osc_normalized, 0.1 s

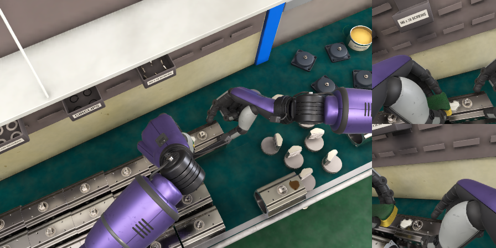R 852 -133 123, 3 71 -71, 100 -7 -2, 33, tips 26 40 218, 27 123 219, 11 76 130, -17 70 116, -37 68 104. L 847 16 191, 8 -27 -96, -98 -18 -3, 44, tips 26 -43 219, 42 -113 220, 11 -114 220, -17 -71 113, -37 -69 102. Camera 420 196 1322, 38 -18 -91, -49 -87 -3

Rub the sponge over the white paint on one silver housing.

[0.000, 0.000, 0.000, 0.000, 0.000, 0.000, 0.61, 0.000, 0.000, 0.000, 0.000, 0.000, 0.000, 0.000, 0.000, 0.000, 0.000, 0.000, 0.000, 0.000, 0.000, 0.000, 0.000, 0.000, 0.000, 0.000, 0.000, 0.000, 0.66, 0.000, 0.000, 0.000, 0.000, 0.000, 0.000, 0.000, 0.000, 0.000, 0.000, 0.000, 0.000, 0.000, 0.000, 0.000]
